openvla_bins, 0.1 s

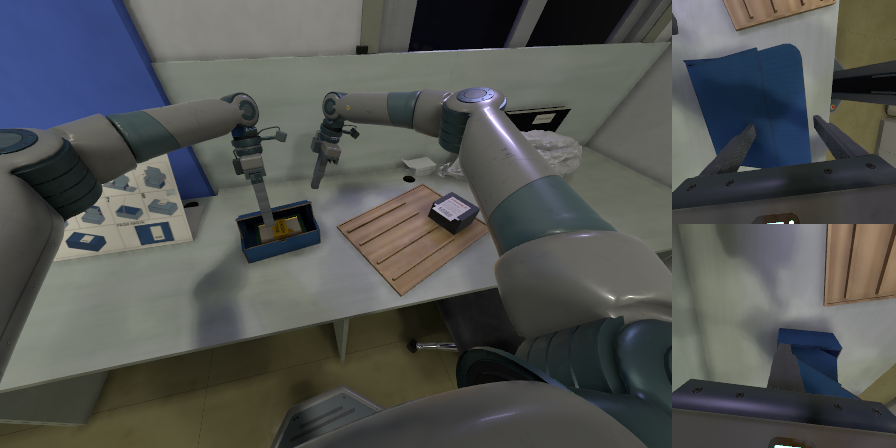R -73 -137 780, -31 73 61, 30 68 -66, 0. L -193 -29 630, 12 88 46, 34 40 -85, 108. Base. Head -20 46. Camera 612, 0 -69 -72

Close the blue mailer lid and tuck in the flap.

106 135 136 124 118 135 0 128 128 128 128 128 128 215 128 128 128 128 128
